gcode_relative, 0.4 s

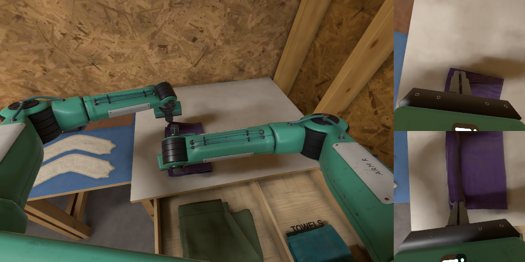R 482 133 204, 38 15 -91, 39 -92 1, 3. L 717 210 205, 35 11 -93, 31 -95 1, 4. Base. Head 7 47. Camera 135 11 778, 67 8 -74, 12 -99 0

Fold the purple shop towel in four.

T1 G91 G1 X-0.6 Y-0.9 Z0.0 A0.0 B0.0 C0.0 S5.7
T2 G91 G1 X-0.5 Y-1.3 Z0.2 A0.0 B0.0 C0.0 S0.0
